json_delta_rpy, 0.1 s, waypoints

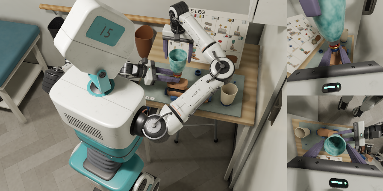R 471 -116 299, 0 0 -100, -22 97 0, 98. L 468 -112 159, 52 -76 -38, -82 -57 1, 33. Base. Camera -400 -527 1285, 49 35 -80, 51 -86 -7

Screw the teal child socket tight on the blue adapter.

{"right": {"position": {"x": -0.2, "y": 0.2, "z": 0.0}, "rotation": {"roll": 0.0, "pitch": 0.0, "yaw": 9.5}}, "left": {"position": {"x": -0.8, "y": -0.5, "z": -0.1}, "rotation": {"roll": 0.3, "pitch": -0.3, "yaw": 0.4}, "grip": 0.19}}
